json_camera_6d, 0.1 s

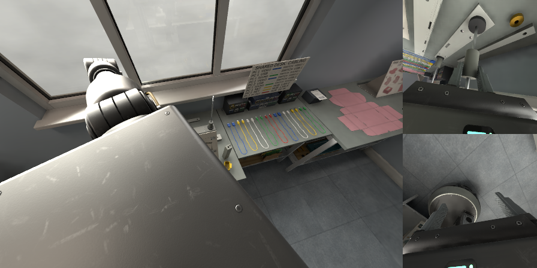R 238 854 581, 0 55 83, -17 82 -55, 110. L -258 -50 893, 48 0 88, -71 -59 39, 31. Base. Head 55 57. Camera 1609, 0 -55 -83
{"right": {"position": [0.238, 0.854, 0.581], "rotation": [0.985, 0.143, -0.093, -0.171, 0.820, -0.547], "gripper": 0.110}, "left": {"position": [-0.258, -0.050, 0.893], "rotation": [-0.514, 0.809, 0.286, -0.709, -0.588, 0.390], "gripper": 0.031}, "base": [0.000, 0.000, 0.000], "head": [0.957, 0.988]}

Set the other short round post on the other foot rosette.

{"right": {"position": [0.239, 0.854, 0.582], "rotation": [0.985, 0.143, -0.093, -0.171, 0.820, -0.547], "gripper": 0.110}, "left": {"position": [-0.258, -0.027, 0.928], "rotation": [-0.515, 0.809, 0.282, -0.711, -0.587, 0.386], "gripper": 0.000}, "base": [0.000, 0.000, 0.000], "head": [0.957, 0.988]}
